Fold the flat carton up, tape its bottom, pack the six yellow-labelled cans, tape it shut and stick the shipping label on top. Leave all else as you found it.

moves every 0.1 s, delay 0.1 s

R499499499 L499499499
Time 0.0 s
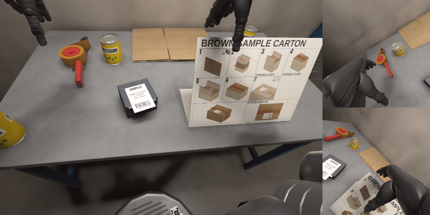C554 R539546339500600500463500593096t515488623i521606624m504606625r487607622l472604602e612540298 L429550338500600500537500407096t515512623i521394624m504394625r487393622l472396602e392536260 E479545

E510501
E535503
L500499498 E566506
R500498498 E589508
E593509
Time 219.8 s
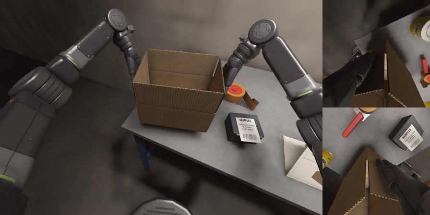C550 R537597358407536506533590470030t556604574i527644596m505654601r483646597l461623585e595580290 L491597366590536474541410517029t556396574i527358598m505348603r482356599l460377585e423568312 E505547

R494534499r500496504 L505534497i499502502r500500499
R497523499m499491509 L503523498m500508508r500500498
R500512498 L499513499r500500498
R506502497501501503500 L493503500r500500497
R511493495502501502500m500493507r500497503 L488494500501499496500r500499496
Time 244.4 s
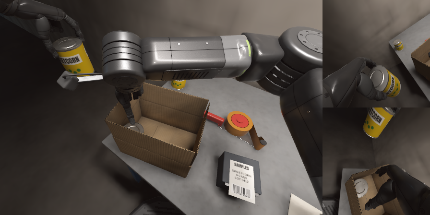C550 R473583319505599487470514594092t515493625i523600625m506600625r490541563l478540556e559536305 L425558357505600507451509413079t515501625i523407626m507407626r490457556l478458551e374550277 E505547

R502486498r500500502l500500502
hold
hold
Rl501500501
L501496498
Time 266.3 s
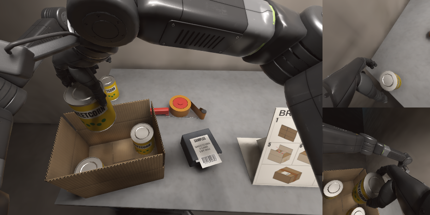C550 R455559307493600505415492551079t514501624i523595626m506594625r490543556l478542551e556532304 L426599393494599488455486412092t515507624i524400625m506399625r490460566l478461559e401560303 E505547

hold
R502519502 L501507498t500504499i500498500m500495500
R504540506 L502515498t500505498i500497500m500494500
R506555508e510533506 L502521497t500505499i500497500
R506552509e509530504 L502519498i500497499
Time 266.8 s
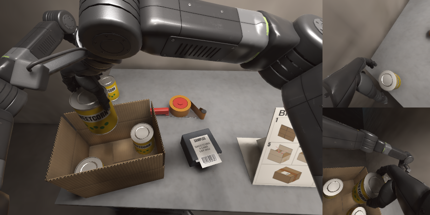C550 R456567308493600505415492551079t514501624i523595626m506594625r490543556l478542551e557537305 L426602393494599488455486412096t515510624i524398625m506396625r490460566l478461559e401562303 E505547

R505549505e507529503 L501518498
R503546502e504528502 L501515498
R502542500e503526501 L501513498
R502540500e502525500 L501511498
R502540499e501526499 L501512498
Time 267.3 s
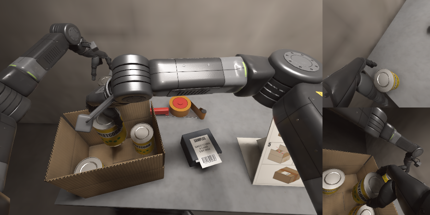C550 R457594311493600505415492551079t514501624i523595626m506594625r490543556l478542551e561554306 L426611392494599488455486412096t515512623i524399626m506394625r490460566l478461559e401567302 E505547

R501540498e500525499 L501512499
R501540498e499525498 L501511499
R501538499e499526497 L501512498
R501530499e499521497 L501512499
R501522499e499515498 L500513498
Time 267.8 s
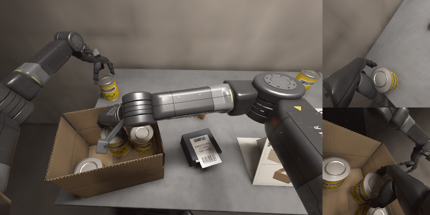C550 R457613311493600505415492551079t514501624i523595626m506594625r490543556l478542551e561565305 L426617392494599488455486412096t515512623i524399626m506394625r490460566l478461559e401569302 E505547

R501517499e499511498 L501514499
R501513499e499508498 L501512499
R501507499e499504499 L501508499i500495498
Re499501500 Li500495498
Li500495498
